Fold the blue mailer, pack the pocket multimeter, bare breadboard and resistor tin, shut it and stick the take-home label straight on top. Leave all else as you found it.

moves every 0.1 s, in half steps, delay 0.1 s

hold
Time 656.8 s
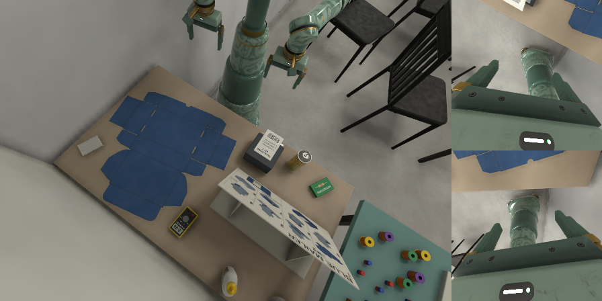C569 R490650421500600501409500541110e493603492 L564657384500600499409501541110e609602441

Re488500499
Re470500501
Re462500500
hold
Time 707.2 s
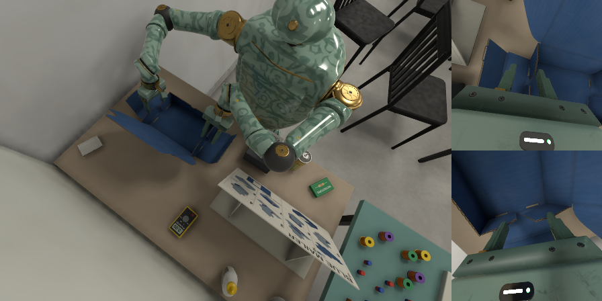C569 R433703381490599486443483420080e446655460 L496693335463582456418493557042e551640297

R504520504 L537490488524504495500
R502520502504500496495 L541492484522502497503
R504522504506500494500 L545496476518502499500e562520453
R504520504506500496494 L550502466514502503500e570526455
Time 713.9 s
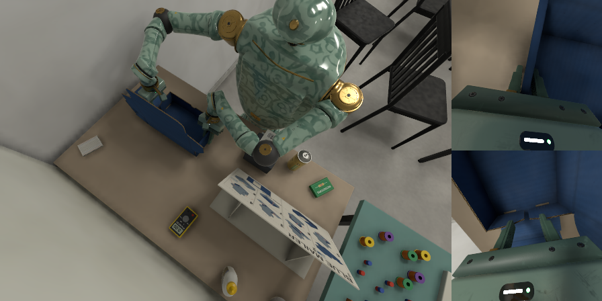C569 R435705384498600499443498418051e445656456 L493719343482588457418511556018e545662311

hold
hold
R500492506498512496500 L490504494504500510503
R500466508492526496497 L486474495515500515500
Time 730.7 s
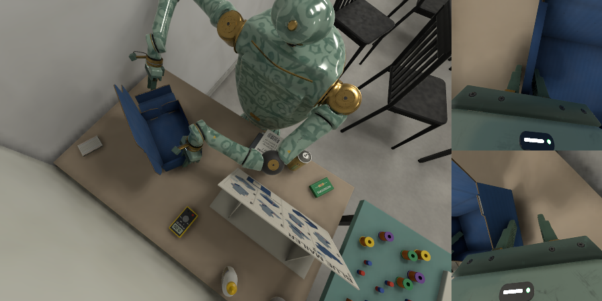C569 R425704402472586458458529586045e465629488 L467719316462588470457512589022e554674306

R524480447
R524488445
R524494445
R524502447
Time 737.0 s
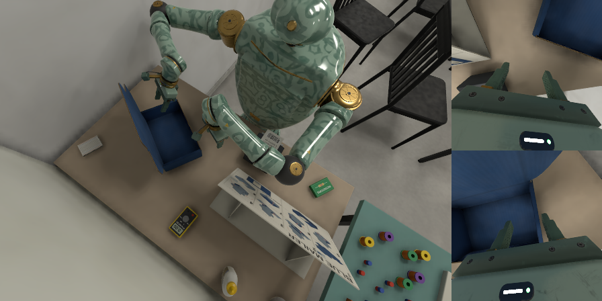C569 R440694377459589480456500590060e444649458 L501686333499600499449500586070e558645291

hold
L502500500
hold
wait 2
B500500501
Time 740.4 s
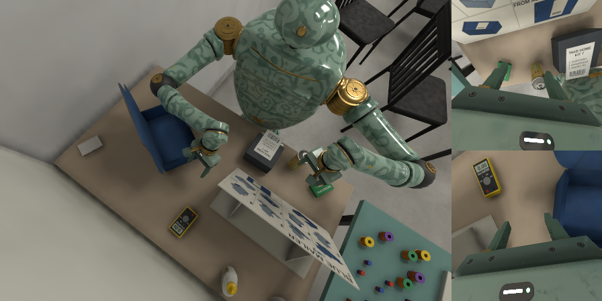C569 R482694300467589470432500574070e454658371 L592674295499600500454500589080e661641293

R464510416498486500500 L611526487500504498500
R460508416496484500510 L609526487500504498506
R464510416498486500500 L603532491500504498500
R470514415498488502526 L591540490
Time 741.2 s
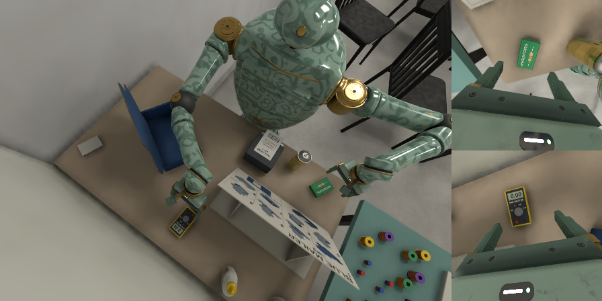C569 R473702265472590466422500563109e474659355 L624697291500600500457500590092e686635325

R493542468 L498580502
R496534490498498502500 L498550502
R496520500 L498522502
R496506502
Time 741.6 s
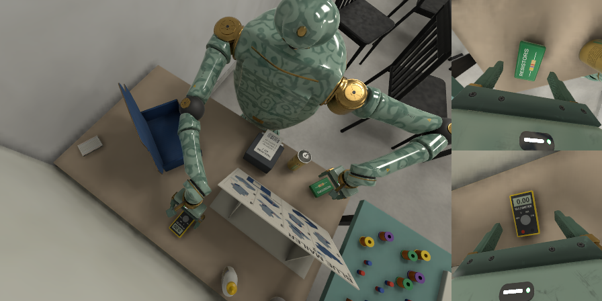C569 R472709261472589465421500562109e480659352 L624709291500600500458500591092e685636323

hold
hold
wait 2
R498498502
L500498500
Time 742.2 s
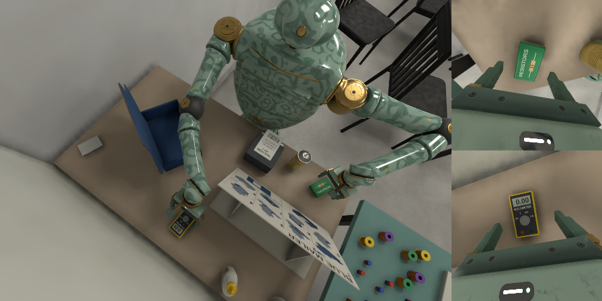C569 R472709261472589464421500562109e480660352 L623709291500600500458500591092e685636323

hold
R500500502
hold
R500502502500502500494 L500504502500500500494
R504520500 L500524508
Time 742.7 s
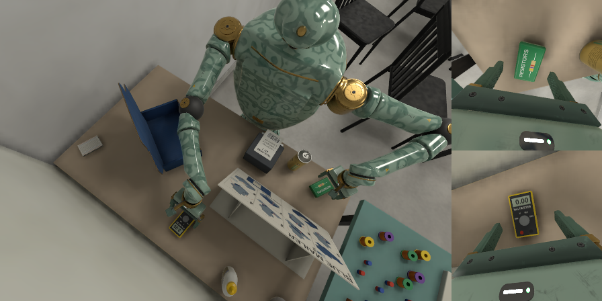C569 R472709261472589464421500562109e479660353 L623709291500600500458500591092e685636323

R508542500500504500493 L501546512498500500495
R506546500 L502550510
R504538500 L502542506
R500526500 L500530502
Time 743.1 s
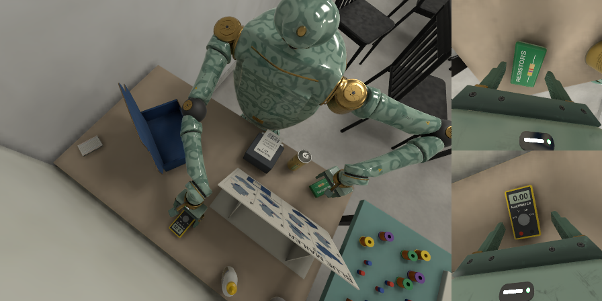C569 R473717261471589465423500563096e482663352 L624718293500600499458501591081e684637320

R500516502 L500518502
R500506500 L500508502
L500502500500500500497
L500498500500500500497
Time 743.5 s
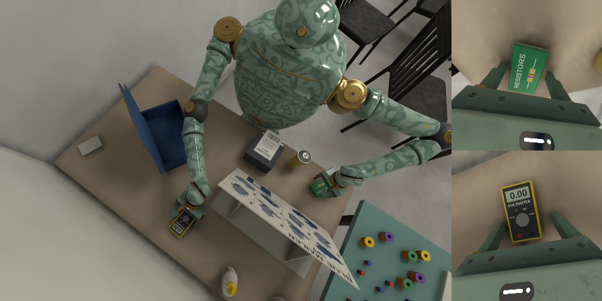C569 R473720261471589465423500563096e483664352 L624722293500600499458501591080e684638319

R500498502500500500474 L500498500500500500483
hold
hold
hold
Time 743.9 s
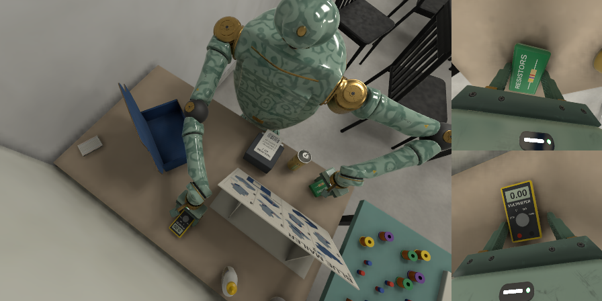C569 R473720261471589465423500563070e483664352 L624722293500600499458501591061e684638319

R500498500500500500476 L500498502500500500482
hold
hold
hold
R502492502 L502492500
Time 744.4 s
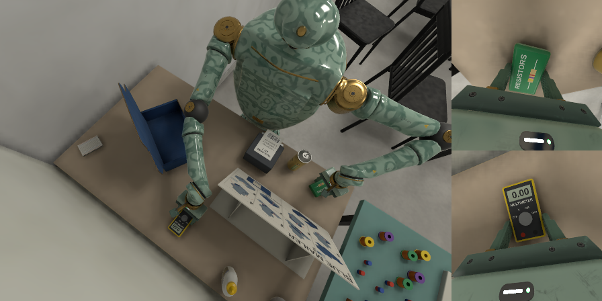C569 R473720261471589465423500563062e483664352 L623721293500600500458501591059e684638319

R502452502 L502452500
R500416500 L500418502e513490529
R500430502 L500434504
R500472502 L500474502
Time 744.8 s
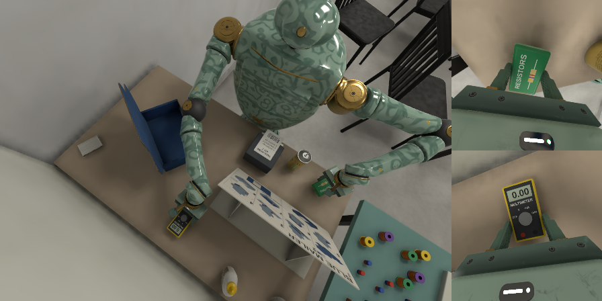C569 R473709261471589465423500563062e480660352 L623711293500600499458501591059e686636324

hold
hold
hold
hold
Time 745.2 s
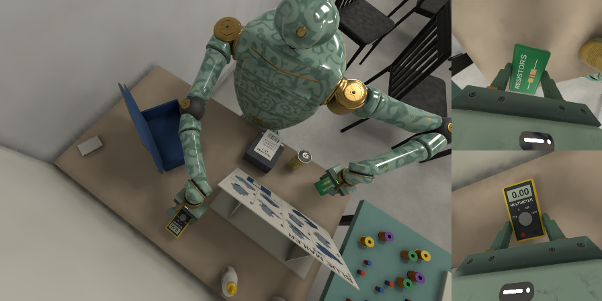C569 R473708261472589465423500563062e480660352 L624709293500600500458500591059e686636324

hold
R502498500
hold
hold
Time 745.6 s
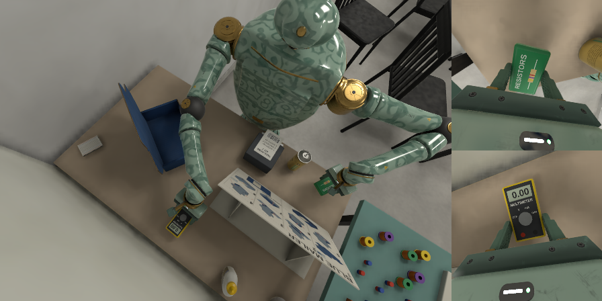C569 R473708261472589465423500563062e480660352 L624709293500600500458500591059e686636324

hold
R499466526e463494516 L500460500
R498438552 L500422500
R500440580500502500500 L500406504
R510464599502506500500 L500408504
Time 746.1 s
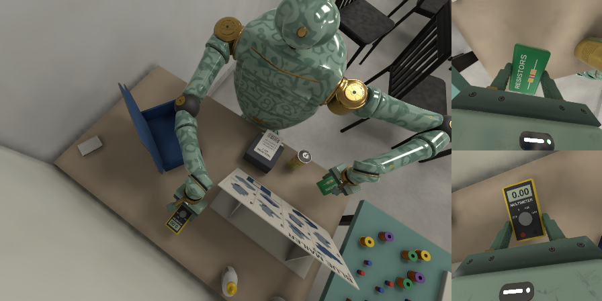C569 R473702265471589465423500563062e473660356 L624702293500600499458500591059e686634326

R519478603502508500500 L500410502
R530484601502512500500 L496414502502498500500e496500492
R538486602502516500500e458494536 L480426503e487504469
R542490600502516500500e463482530 L460442502
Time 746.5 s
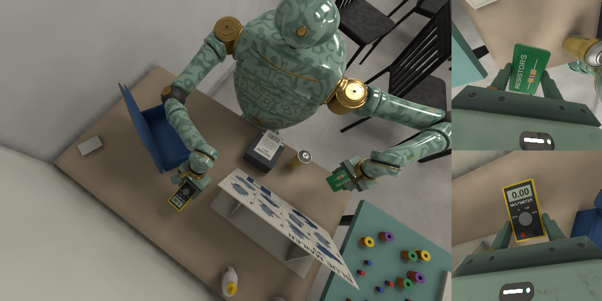C569 R476696286469589466426500568062e460663367 L623683293500600500458500591059e687633327

R532492597502516500500 L438464505500498500500
R518492597502516498500 L420480506
R496494596502516498500 L410488508500496500500
R472496593502514500500 L408490508
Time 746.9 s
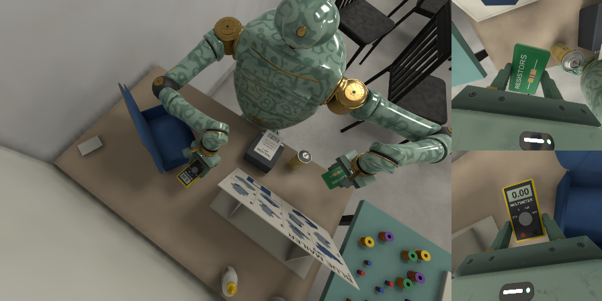C569 R483694306465589470435500576062e452658374 L611674294500600499457501590059e679636311

R454498592502514500500e453486574 L408490508500496502500e406522412
R444500594502514500500 L409490510e409498428
R440500591500512500500 L411492518500498500500e411484438
R440500591500512500500 L415496526500498500500e412480448
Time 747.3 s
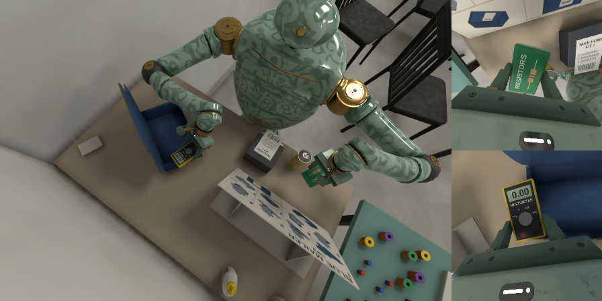C569 R473693328462589474443500582062e440655394 L589672295500600499454501589059e654640289

R440500591500512500500 L418498534e414478458
R440500591502512500500 L422502543
R440500591502512500500 L426504549
R442502590502512500500 L426504553
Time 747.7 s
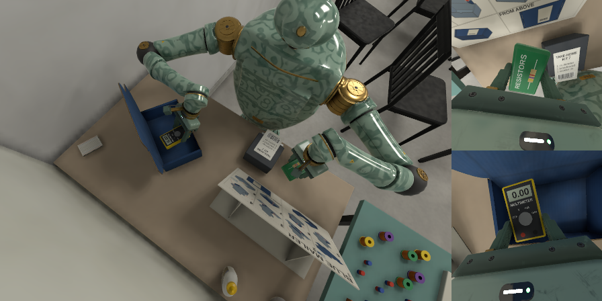C569 R460694346461589477450500587062e435653417 L572672303501600499454501589059e635636280

R448512580500510500500 L426504555
R457530566500508500500 L426506555e398496489
R474560539500506502500 L426506555e398502495
R491586514 L426506555e398502503
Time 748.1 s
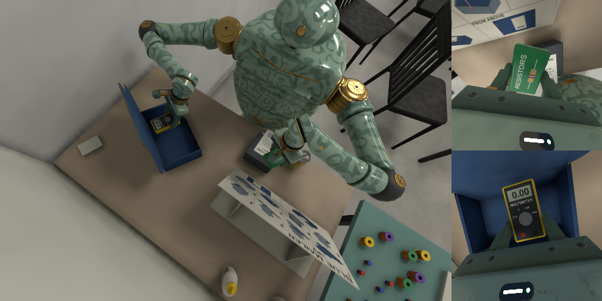C569 R450699362459589480456500590062e437652436 L556674314501600499453501589059e613634278

R500592502 L426506553502500502500
R502580500 L430506551
R502552500 L446504540
R504526500 L467502525
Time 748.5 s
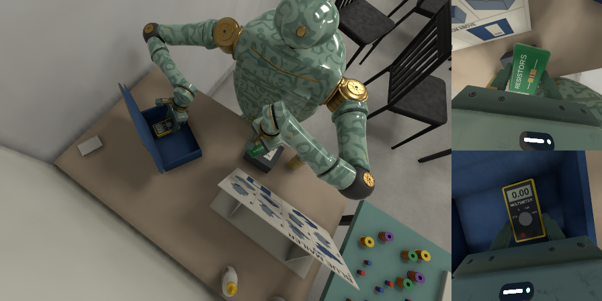C569 R449717363459589481457499590062e438659436 L541675324501600499453501588059e594633281

R504510498 L485500511
R502504498500500500516
hold
hold
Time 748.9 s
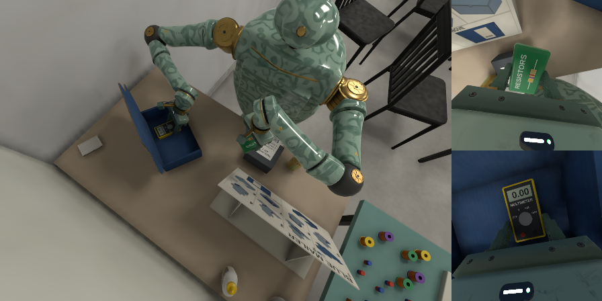C569 R449719362459589480457500590067e438659436 L538675326500600499453501588059e592633281

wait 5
L502500500
hold
hold
hold
R502458502504500492500
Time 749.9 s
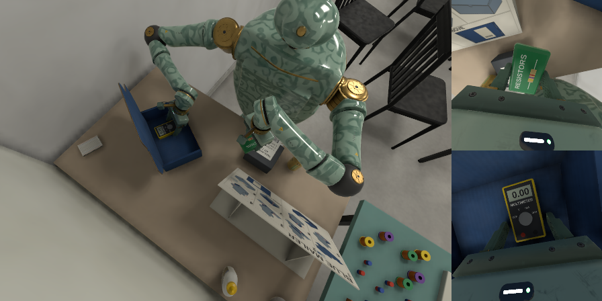C569 R449719362459589480457500590078e438659436 L538676326500600500453500588059e592633281

R500416502507500484500
R498396502509500482500
R496404510509500482492
R479432533509500480500
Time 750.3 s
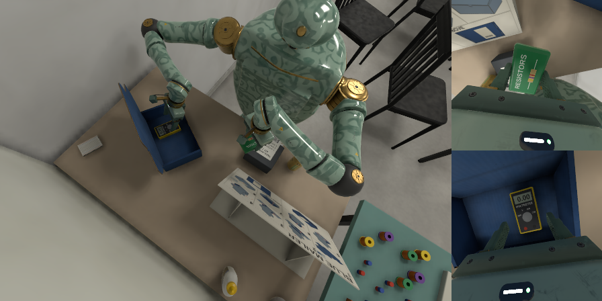C569 R449701363470594485456500590070e437651438 L538676326500600500453500588059e592633281

R459464558511500478492
R447484576511500478500
R445498578509500480493
R459522558507500488500
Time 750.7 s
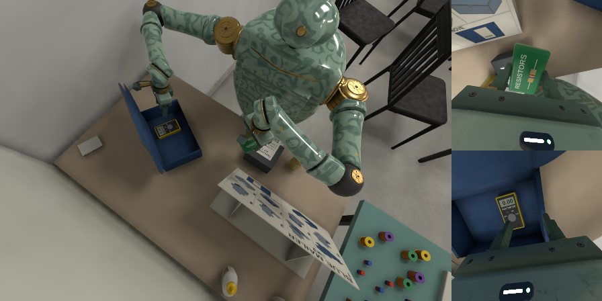C569 R440696375483598491456500590055e440644449 L538675326500600500453500588059e592633281

R479544533504500494486
R493560512
R498562504500500500493
R500548500500500500500
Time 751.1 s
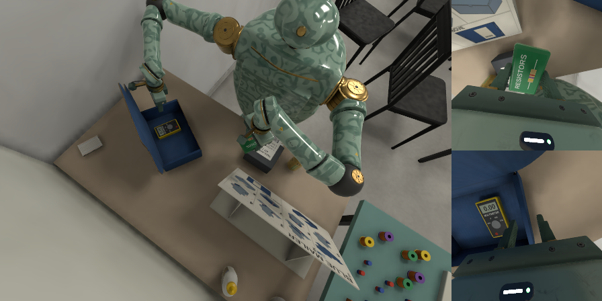C569 R436708381487599494456500590034e443641456 L538676326500600500453500588059e592633281

R502528500500500500473
R502514500
R502508500500498500500
R514508497500488500500
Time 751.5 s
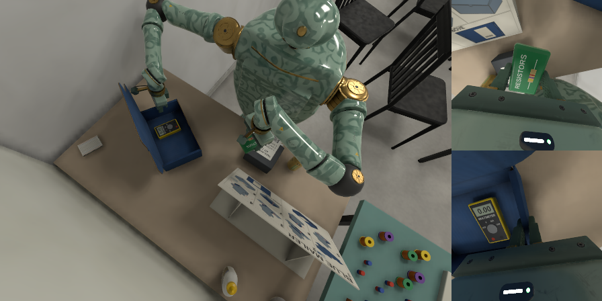C569 R436711381487599494456500590010e442642455 L538675326500600500453500588059e592633281

R528508491500474500500
R541508486500468500500
R543508484500468498500
R545508482500468498500
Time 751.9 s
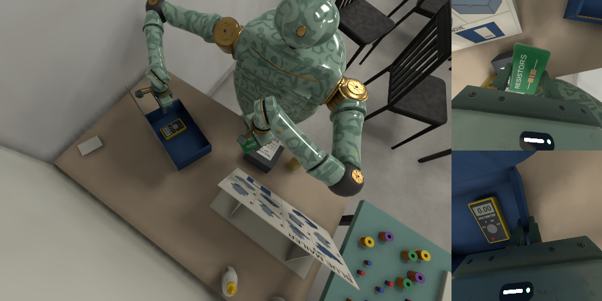C569 R442711379488599492439499579010e442643454 L538676326500600500453500588059e592633281

R545508480500466498500
R547508478500466498500
R549508476500466498500
R551508474500466498500
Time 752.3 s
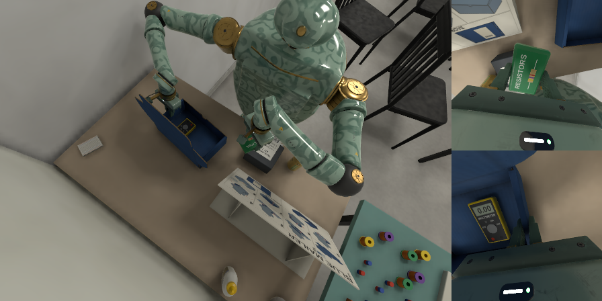C569 R450711374490599490422499563010e440646450 L538675326500600500453500588059e592633281

R551508474500468498500
R541508480500476498500
R529508485500484498526
R518508493500490498500
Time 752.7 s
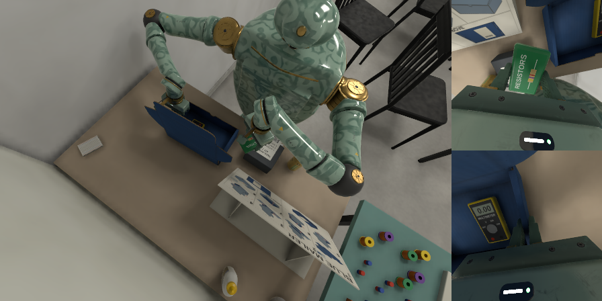C569 R457711370492599488414499550013e439649446 L538675326500600500453500588059e592633281

hold
hold
R500494502500500498507
R500468500
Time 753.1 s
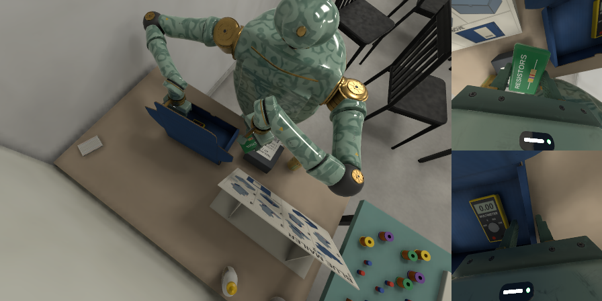C569 R459712370493599488412500547043e438651444 L538675326500600500453500588059e592633281

R500440500500500500507
R502426500
R500430500
R500456500
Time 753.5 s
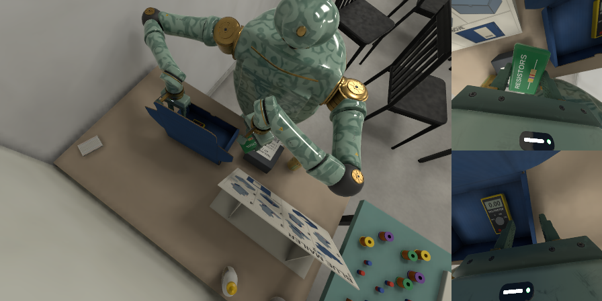C569 R459700370493599488412500547050e438648444 L538675326500600500453500588059e592633281

R500484500
R502498500500500500500
hold
R494500504500502500505 L498500504500498500500
R461498518496506502500 L479510513500490500500e476512507
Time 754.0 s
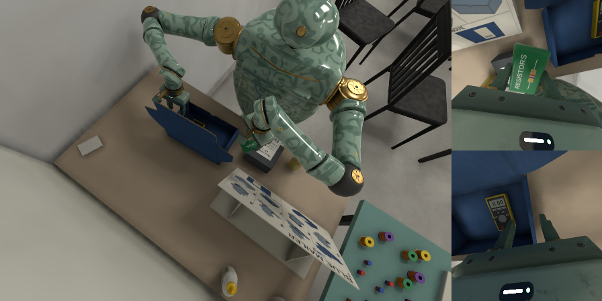C569 R459696370493599488412500547050e438646445 L538675326500600500453500588059e592633281

R424498535492510506509 L459520524500484500500
R406498544492514506500 L449526532500480500500
R404496544492514506505 L449526532500478502500
R406494540490514508500e531474557 L449526530500478502500
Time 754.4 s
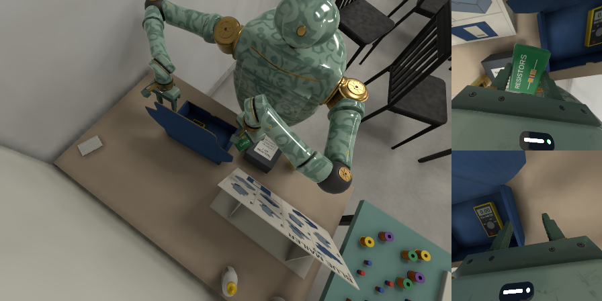C569 R446696376490598485415500553061e442640456 L530679330501600500445501583059e584635284

R406496538490514508503e530482545 L449526530500478502500
R405498528490514508500e519486525 L447526532500478502500
R405500514490514508500e506494506 L449526532502478502500
R406500492489514512500 L449526530502478500500
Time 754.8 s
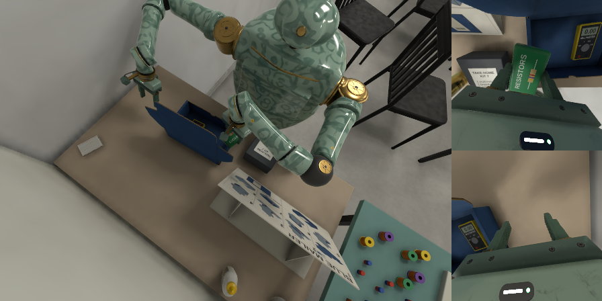C569 R423695383483596478422500563069e448635465 L518686337500600499430501572059e570638291

R407500474487514511500 L449524530500478500500e454518534
R406502462487514513500 L447524532500478502500
R406504458487514513503 L449526532500478502500
R408504454487512511500 L453528528500480502500
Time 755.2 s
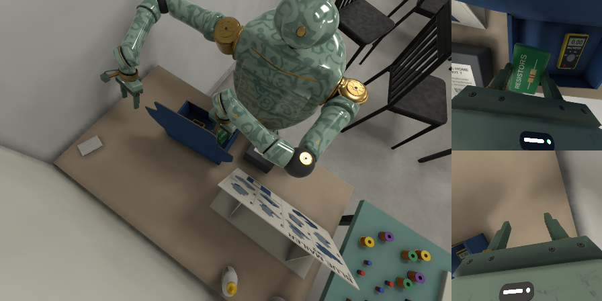C569 R405696379474593473428500569069e445638461 L508691343501600500421501561059e563640297

R412504448489512512509 L459532524500482502500
R421506440492512510500 L469542519502488502500
R427508429494510508511 L481552511500494502500
R436510419496508506500 L492558504500496502500e498548510
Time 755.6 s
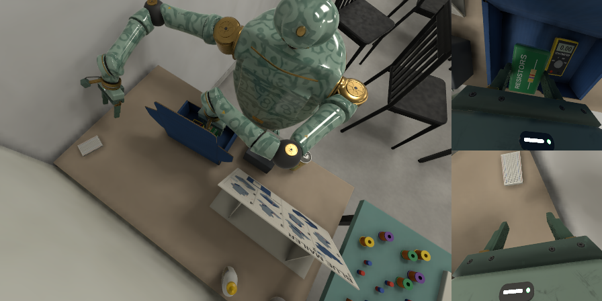C569 R386697369465589469434500575078e440644449 L499698348500600500414500551059e556644304

R442514413498508502511 L500560500e504552506
R446514412500508502500 L502564500
R446514410500508502509e493518376 L500562500
R450522416500508502500 L500550500
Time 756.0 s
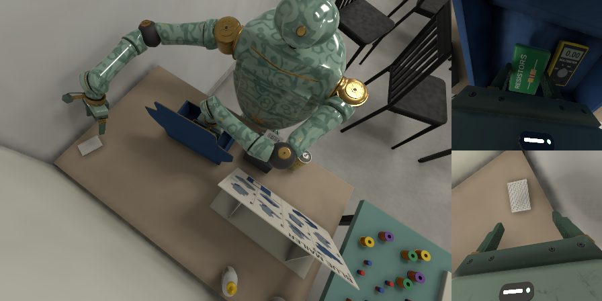C569 R371701350462588471439500579109e435652421 L498713348500600500413500549059e556657306

R457528428500506502500 L502534500
R478532455 L502520500
R497532480 L502512500
R502520494 L500506502
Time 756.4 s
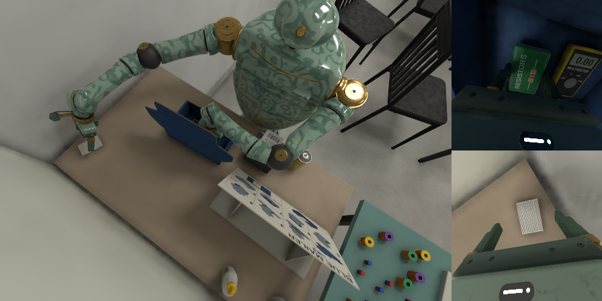C569 R363707338461588472442500581109e437654404 L498720348500600500413500549059e557660307

R502508498 L500504502500500500518
hold
hold
hold
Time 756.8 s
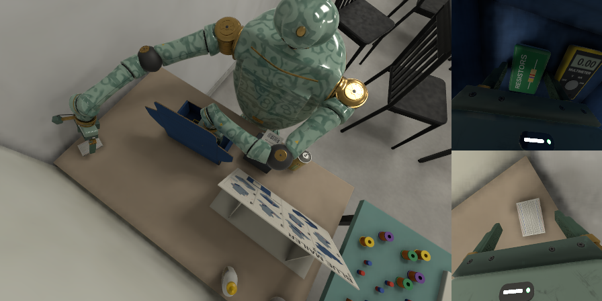C569 R363709338460587472442500581109e437655403 L498721348500600500413500549077e557661307

hold
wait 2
R500528504500502500482 L502460500
R500556508500502500478 L502420500
R500558506 L502402500
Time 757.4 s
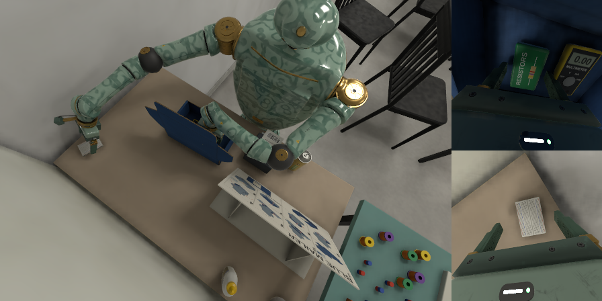C569 R363715338460587472443500582087e438658402 L498713348499600500413500549077e556655306

R500542504 L504406498500500502500e501440488
R502526500 L517426479503498514500
R500512500500500500478 L534450457507496530500
R502504498 L547470440508494542500
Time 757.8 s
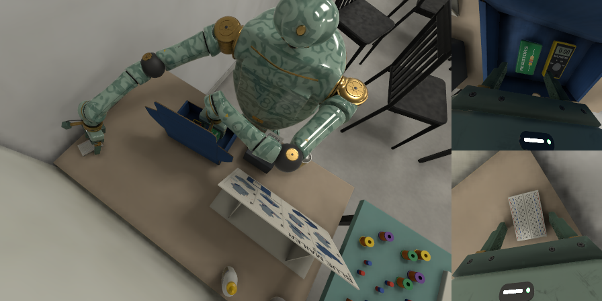C569 R363722339460588472443500582066e440660400 L502697344488599502413489548077e563647297

R502500500500500500480 L551478432510494548500
L553482430510494552500e651576435
L553484428510494552500e662586457
L553484428510492552500e671584482
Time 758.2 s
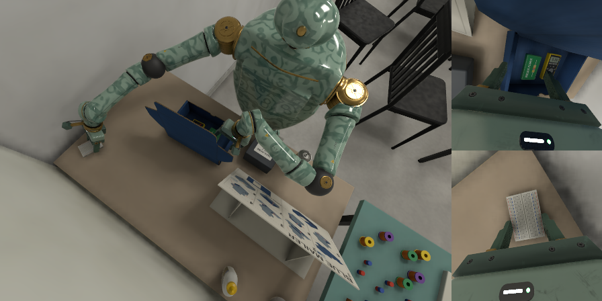C569 R363722339460587472442500582060e440660400 L513693329452588507422454542077e595662283

R500494502 L549484434508492548500e666570503
R500454502 L532492457505496530500e608542511
R500416502 L511498484e540516508
R498432504 Le504504502
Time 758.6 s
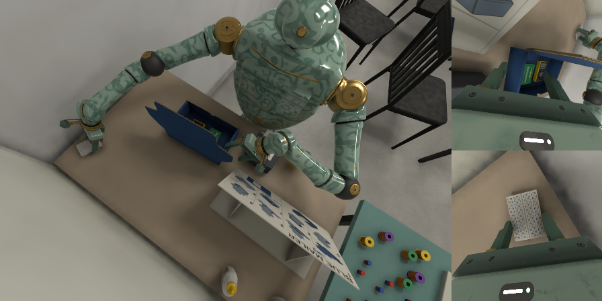C569 R363713339460587472443500582060e438657403 L520691320433574508434436538077e618671284

R500472502
hold
hold
R508464510
